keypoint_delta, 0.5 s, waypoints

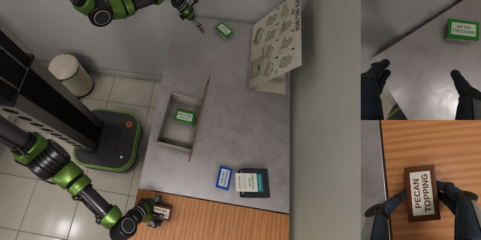R -107 1062 -42, 40 91 -9, -22 0 -98, 48, tips 0 -31 145, 12 34 147, -12 34 147. L 51 1001 928, 30 91 27, 66 0 -75, 124, tips 0 71 146, 12 -70 146, -12 -70 147. Base. Camera 1084, -2 94 34, 100 2 0

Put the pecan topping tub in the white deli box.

R505470523498500486504501514t500511497i500490498m500491498 L500500499498500504503500497t500500500i500500500 B501499500
